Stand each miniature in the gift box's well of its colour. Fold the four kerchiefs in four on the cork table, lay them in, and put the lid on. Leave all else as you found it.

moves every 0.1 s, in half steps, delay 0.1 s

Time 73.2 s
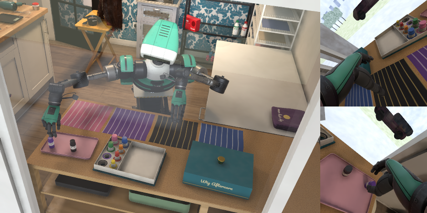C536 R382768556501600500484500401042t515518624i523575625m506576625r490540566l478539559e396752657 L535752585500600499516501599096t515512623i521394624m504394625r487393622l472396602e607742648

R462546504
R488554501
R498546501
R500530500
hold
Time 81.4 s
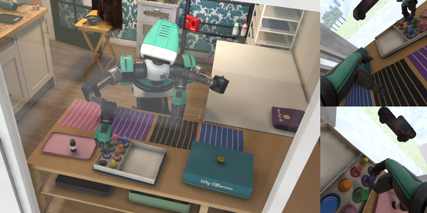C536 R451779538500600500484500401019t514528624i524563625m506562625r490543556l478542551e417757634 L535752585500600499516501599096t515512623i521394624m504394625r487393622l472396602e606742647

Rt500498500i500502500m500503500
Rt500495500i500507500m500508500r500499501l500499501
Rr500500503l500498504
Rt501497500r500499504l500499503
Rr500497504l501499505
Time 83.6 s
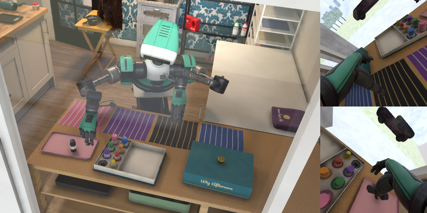C536 R430768544500600500484500401042t515518624i524575625m506575625r490540566l479539560e408754642 L535752585500600499516501599096t515512623i521394624m504394625r487393622l472396602e606742647

R416498525
R418504525
R420510524
R437524520
R464544512
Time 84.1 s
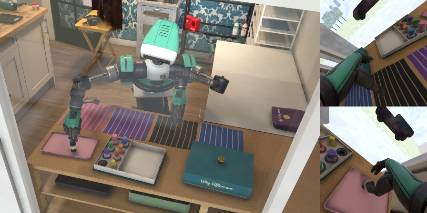C536 R410769550500600500484500401042t515518624i524575625m506575625r490540566l479539560e399753651 L535752585500600499516501599096t515512623i521394624m504394625r487393622l472396602e607742648

R489552505
R499544502
R500526500
R500512500
hold
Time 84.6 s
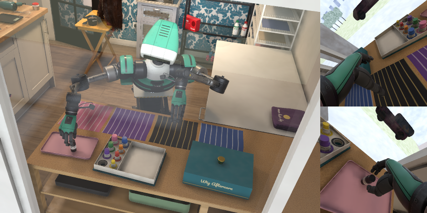C536 R405779551500600500484500401042t515518624i524575625m506575625r490540566l479539560e396756656 L535752585500600499516501599096t515512623i521394624m504394625r487393622l472396602e607742648

hold
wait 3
R500496500
hold
hold
hold
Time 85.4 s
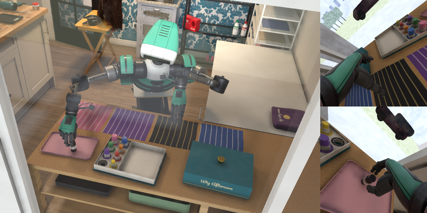C536 R405779551500600500484500401042t515518624i524575625m506575625r490540566l479539560e397756656 L535752585500600499516501599096t515512623i521394624m504394625r487393622l472396602e607742648

Rt500504500i500497500m500498500
Rt500506500i500495500m500496500
Ri500495500m500496500
Rt500504500i500495500m500496500
Rt500503500i500495500m500496500
Rt500503500i500495500m500496500
Rt500503500i500495500m500496500
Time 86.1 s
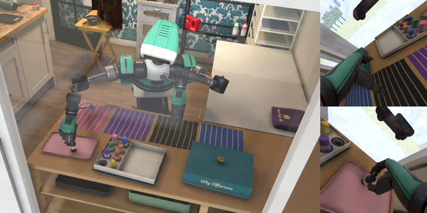C536 R405779551500600500484500401029t515525624i524568625m506570625r490540566l479539560e397756656 L535752585500600499516501599096t515512623i521394624m504394625r487393622l472396602e607742648

Rt500504500i500495500m500496500
Rt500504500i500495500m500496500
Rt500499500i499500500m500496500
Rm500496500
Rt500502499i499497499m501500500
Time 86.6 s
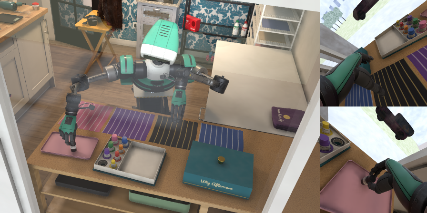C536 R405779551500600500484500401021t515527625i524563626m506564625r490540566l479539560e397756656 L535752585500600499516501599096t515512623i521394624m504394625r487393622l472396602e607742648

Rt500510498i500494499m500499499r500500499l500500499
Rt501513497i499493498m500498498r500500497l501500497
Rm500497498
Ri499493498m500496499r500500497l501501497
Rr500500497l501500497
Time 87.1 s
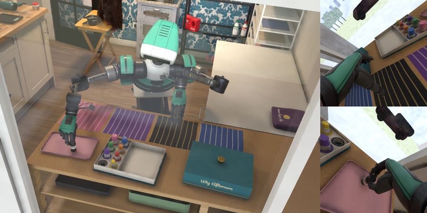C536 R405779551500600500484500401019t515529624i524562626m506563624r490540563l479539557e397756656 L535752585500600499516501599096t515512623i521394624m504394625r487393622l472396602e607742648

Rr500500497l500500498
Rr500500497l500500498
Rt502511497m500496498r500500497l500500498
R500488500t502512497i498493498m500495498l500501498
R500470500i498492498r500501498l500501498
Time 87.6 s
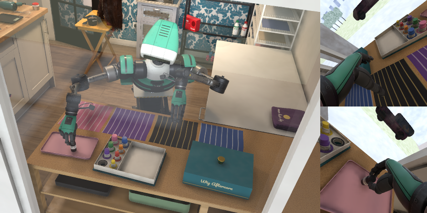C536 R405779551500600500484500401019t515529624i524562626m506563625r490540559l479540554e397756656 L535752585500600499516501599096t515512623i521394624m504394625r487393622l472396602e607742648

R502444499
R506424498t502513497l500501499
R522426488r499501499
R546450473l500501499e532482458
R567476458t502514496i499491497r499501499e540484449
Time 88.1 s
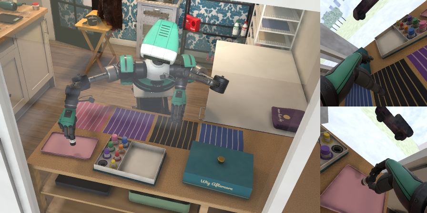C536 R406766550500600500484500401019t515529624i524562626m506563625r490541557l478541551e400753651 L535752585500600499516501599096t515512623i521394624m504394625r487393622l472396602e607742648

R576492452m499495498r500502499
R577496449
R578500451i498491497
R578498451
R578500451
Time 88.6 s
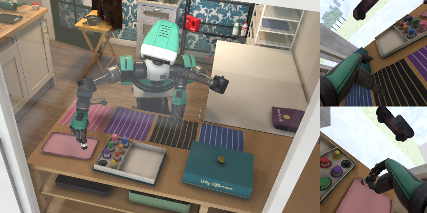C536 R424763539500600501484501401018t515529624i524562626m506563625r490543556l478542551e411750638 L535752585500600499516501599096t515512623i521394624m504394625r487393622l472396602e606742647

R578498451
R578502451
R567512458
R548532472
R525544485
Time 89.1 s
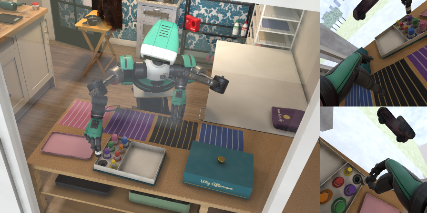C536 R443764527500600501484501401018t515529624i524562626m505563625r490543556l478542551e428747628 L535752585500600499516501599096t515512623i521394624m504394625r487393622l472396602e606742647

R509542493
R501526498
R501512502
hold
hold
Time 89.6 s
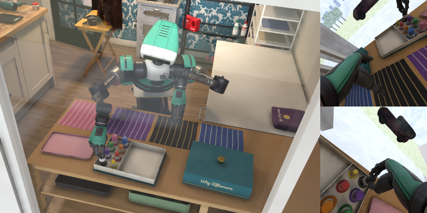C536 R447772525500600500484500401018t515529624i524562626m505563625r490543556l478542551e429751627 L535752585500600499516501599096t515512623i521394624m504394625r487393622l472396602e606742647

R498498501
hold
hold
R501500502
R501506502
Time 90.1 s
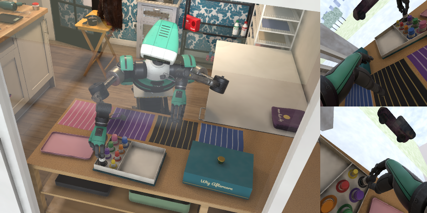C536 R447772525500600500484500401018t515529624i524562626m505563625r490543556l478542551e429751627 L535752585500600499516501599096t515512623i521394624m504394625r487393622l472396602e606742647

R501512502
R500516500e491502507
R500516500
R500514500
R501516502
